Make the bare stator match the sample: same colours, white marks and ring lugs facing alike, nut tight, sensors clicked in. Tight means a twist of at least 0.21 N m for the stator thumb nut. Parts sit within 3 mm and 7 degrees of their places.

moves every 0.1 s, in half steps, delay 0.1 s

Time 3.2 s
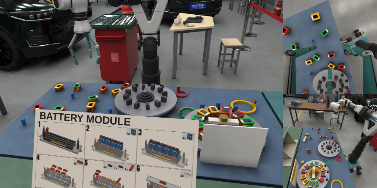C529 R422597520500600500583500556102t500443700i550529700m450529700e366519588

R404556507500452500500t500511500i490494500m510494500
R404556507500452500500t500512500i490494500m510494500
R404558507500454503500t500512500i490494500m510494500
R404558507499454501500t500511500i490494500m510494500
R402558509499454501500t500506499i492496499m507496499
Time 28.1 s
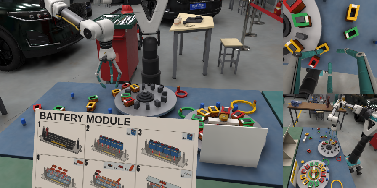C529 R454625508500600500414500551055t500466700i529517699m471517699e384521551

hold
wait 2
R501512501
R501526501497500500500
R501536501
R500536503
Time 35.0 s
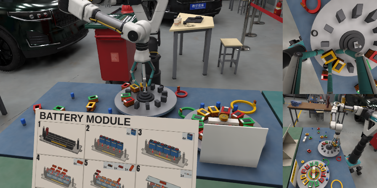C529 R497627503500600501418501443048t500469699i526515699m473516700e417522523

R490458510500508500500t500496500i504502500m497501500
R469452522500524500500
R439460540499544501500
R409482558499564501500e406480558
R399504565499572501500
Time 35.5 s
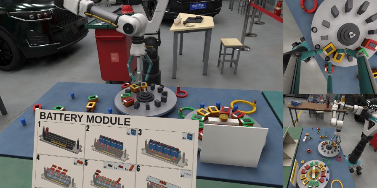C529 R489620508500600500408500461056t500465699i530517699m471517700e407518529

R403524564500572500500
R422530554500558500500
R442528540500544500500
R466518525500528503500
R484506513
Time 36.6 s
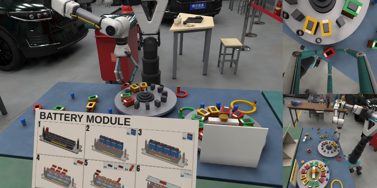C529 R472625519500600500400500503056t500465699i530517699m471517700e393520541

R501538501499498499500t500503500i498499500m503499500
R501550501t500508500i493496500m507496500
R501552501t500512500i490494500m511494500e506520494
R501534501t500512500i490494500m510494500e503512497
Rt500501499i499499499m502499499
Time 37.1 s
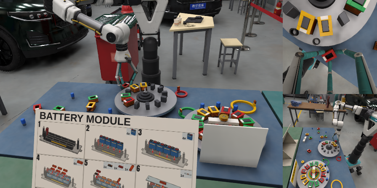C529 R472634518500600500400500502037t500475700i522513700m479513700e394524539

R503506503t500503498i495497498m506495497
Rt500505498i492496497m509493496
R503500503m507493497
Rt500507498i491496498m508492497
R503494503t500507499m508492498
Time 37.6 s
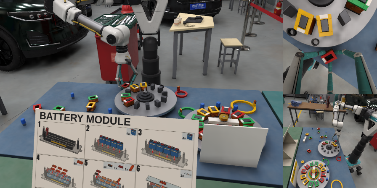C529 R472635518500600499400500502036t500475699i521512698m479513699e394524539

R503484503
R503466503i493497499
R501448501
R511436497
R530430488500498500500
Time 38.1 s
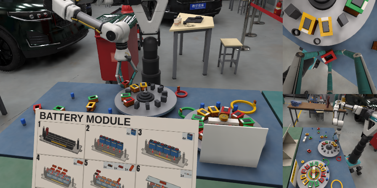C529 R472628518501600499400501502036t500475699i520512699m479512699e393521540

R560432475500496500500
R590444460501492501500e569476444
R612460449501490501500t500507498i494495498m510493497e593482429
R627476441500488500500e610488426
R625486445499490499500e610498435
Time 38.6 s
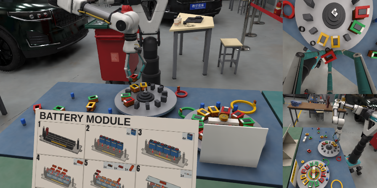C529 R489618510500600500400500496035t500475699i520512699m479512699e408516529

R614492450499490499500
R591496461499492499500
R564502471
R540504483499496499500
R521502493
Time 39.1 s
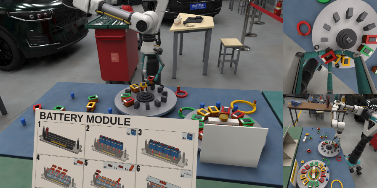C529 R507618501500600500400500491035t500475699i520511699m479512699e423517521

hold
hold
hold
R503510503
R503522503i493497498m509492497
R503532503
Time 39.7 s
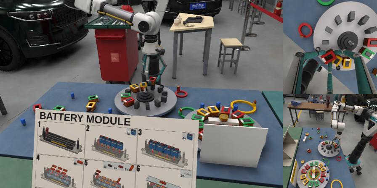C529 R508619500501600500400501490035t500475699i520511699m479512699e426519520

R501536501
R501536501
R501532501t500505499i495497499m507494498
Rt500502499i498499499m502498499
Rt500499500i501500500m499500500
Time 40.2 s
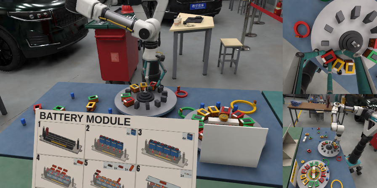C529 R508626500501600500400501490035t500475699i520512699m479512699e427522519

Rt500499500i501501500m499501500
Rt500498500i502501500m499501500
R503498503501502501500t500498500i502501500m498501500
Rt500496500i503502500m497501500
Rt500498500i504502500m497502500
Rt500498500
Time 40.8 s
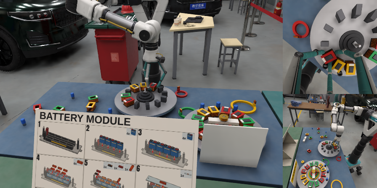C529 R508627500500600500400500491044t500471699i524514699m475514700e427523519

R501494501
R501486501
R501474501
R501460504
R518454507499508501500t500494500i506503500m495503500
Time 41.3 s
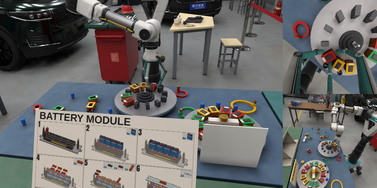C529 R508626500500600500400500491048t500469699i526515699m474515700e427522519

R549452510499526501500t500488500i511506500m490506500
R589466517500550500500t500484500i514508500m486508500
R624488521500570500500t500483500i515509500m485509500e608494473
R647506527500584500500t500483500i515509500m484509500
R657518529499590501500t500483500i515509500m485509500
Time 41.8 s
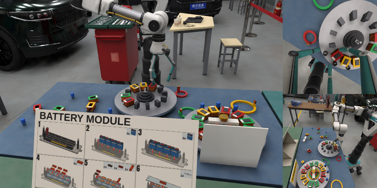C529 R523618503500600500402500521088t500449699i543525699m457525700e443518515

R654522531500590500500t500488500i511506500m489506500
R643522529499584499500
R620516523499570499500
R590512518499552499500
R558506513499534499500
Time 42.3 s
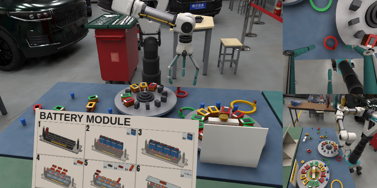C529 R553623508499600500431499572118t500434699i556532699m444533700e470523514

R530502507
R511500503
hold
hold
hold
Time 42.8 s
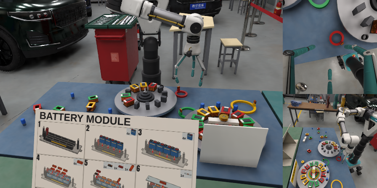C529 R558624509500600500439500579118t500434699i556532699m444533700e473524514

B502502500
B507509500
B515518500
B523528499
B530537499
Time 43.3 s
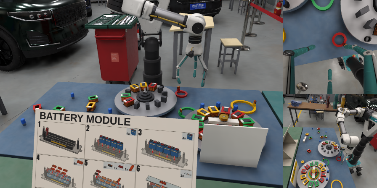C529 R563623503501600500439501579118t500434699i557532699m444533700e480524508

B536543499
B540547499
B542550499
B542550500
B542549500
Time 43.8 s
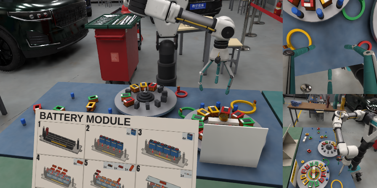C529 R589624482500600500439500579118t500434699i557532699m444533700e505524488

B539546499
B535541499
B529534500
B523526500
B515517500
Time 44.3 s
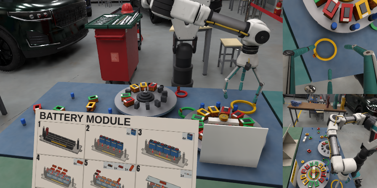C529 R608624465500600500439500579118t500434699i557532699m444533700e521524472

B506508500
hold
hold
hold
hold
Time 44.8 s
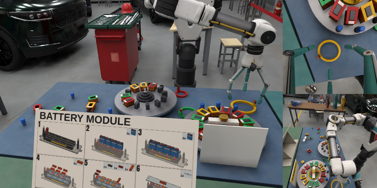C529 R610623463500600500439500579118t500434699i557532699m444533700e525524468

hold
hold
hold
hold
R504514504
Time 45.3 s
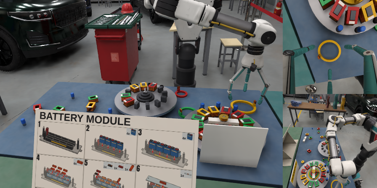C529 R610624463500600500439500579118t500434699i557532699m444533700e526524469

R507530504
R507552504
R506562503
R503560503
R501550504t500504500i497498500m502499500
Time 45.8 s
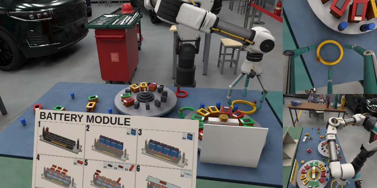C529 R611633463500600500439500579118t500434699i557532699m444533700e528530469

R500530503500500500500t500509500i492496500m507496500
Rt500513500i489494500m510494500
Rt500501500i498499500m502499500
Rt500504501i493496501m507496501
Rt500509500i486492500m513493500
Rt500514500i481488500m518490500
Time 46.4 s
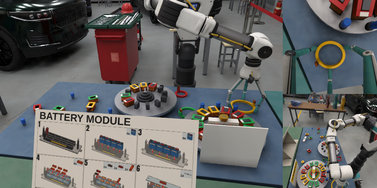C529 R611636464500600500439500579103t500444699i551530699m449529699e528532469

Rt500513499
Rt500516499i479486499m519489499
hold
Rt500515499
hold
R501506501
R501500501
R501490501
R501472501
R501450501
R487434504500494500500
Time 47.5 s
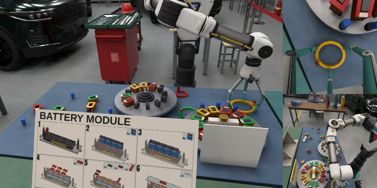C529 R611634463500600500439500579102t500445699i551530699m450529699e528530469

R460426508500484500500i480485499m519490499
R421430513500472500500
R384440518500458500500
R358454524500450500500
R346466525501444501500
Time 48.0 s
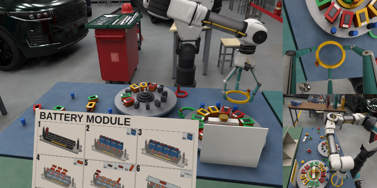C529 R601622465500600500429500570102t500445699i552529699m451530699e515522468

R341474524501442501500e351470522
R341478524501442501500
R343482525501442501500
R343484525501442501500
R343486525500442503500e348486570
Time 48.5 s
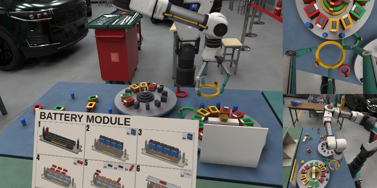C529 R564616470501600500405501531102t500445699i552529699m451530699e476515476

R343484525500442503500e348490585
R343484525500442503500e349490600
R341486526501442501500e357498614
R341488526501442501500
R343490525501442501500t501515499m517488499
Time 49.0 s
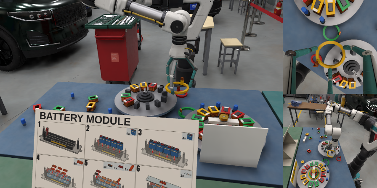C529 R530614475501600500401501489102t500445699i552529699m451530699e444513498

R355510524501446501500
R378540521500454503500
R408560517501466504500
R438560511500476503500e470526552
R465540507500486503500
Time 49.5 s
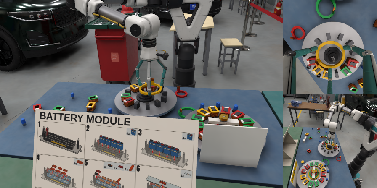C529 R502620480500600500410500457102t500445699i551529699m450529699e428520520

R484520504
hold
hold
hold
hold
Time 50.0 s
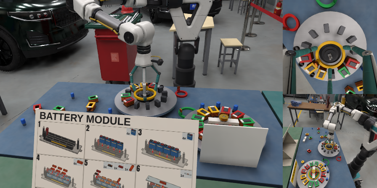C529 R499624480499600500412500453102t500445699i551529699m450529699e427520521

hold
Rt501515499i480487498m517490499
R504496501
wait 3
R504508501500498500500
R504520501500498503500
R503528503500496503500
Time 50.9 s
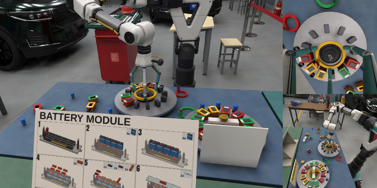C529 R499625480499600500412499452102t500445699i551529699m450529699e428521520

R503528503t501511500i485490500m512493500
R503518503500498503500t500504500i495496500m504497500
R503506503t500499500i501500500m499500500
Rt500498500i501500500m499500500
Rt500498500i502500500m499501500
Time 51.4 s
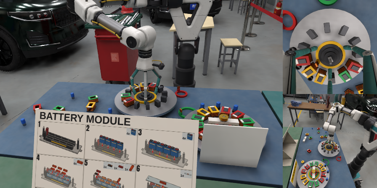C529 R499629480498600500413498451105t500443699i553530699m448530699e429522518

Rt500497500i502501500m498501500
Rt500495500i504502500m497502500
Rt500495500
Rt500495500i504502500m499500500
R503488503t500496500
R503466503
R494438500500502500500t500508501i493496501m505497500
R477414497500506500500t500514501i489494501m510494500
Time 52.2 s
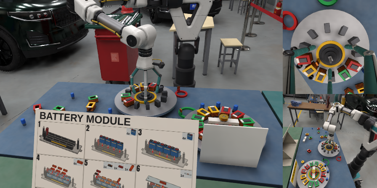C529 R499625480498600500413498451112t500439699i556532699m447531699e428521519

R442416492500516500500t500513500i489494500m511494500
R400438486500528500500t500512500i490494500m511494500e456502607
R364470481500538500500t500512500i490494500m510494500e453520621
R345496478500542500500t500512500i490494500m510494500e462530621
R339512478499542501500t500505500i489494500m510494500e472534606
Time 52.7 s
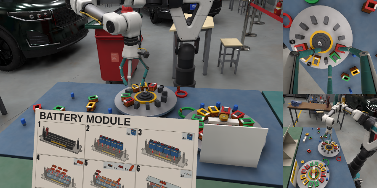C529 R479614477499600500405499469070t500461699i538522700m464521699e420522540

R338518477499544501500t500504500i495498500m504498500
R340520477499544501500i495498500m503498500
R340520477499544501500t500504499i496498499m504498499
R340522477499542501500t500509498i489493497m512493497
R339522476499544501500t500501500i498499500m502499500
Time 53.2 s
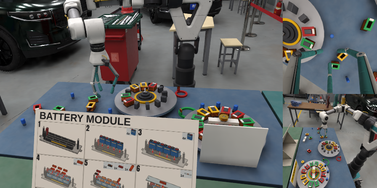C529 R448618473499600501400499498054t500467699i530518699m471517699e417526553

R339522476499544501500t500497501i502501501m497502501
R339520476499544501500
R345520478499542501500
R355518480499538501500
R377514483499532501500
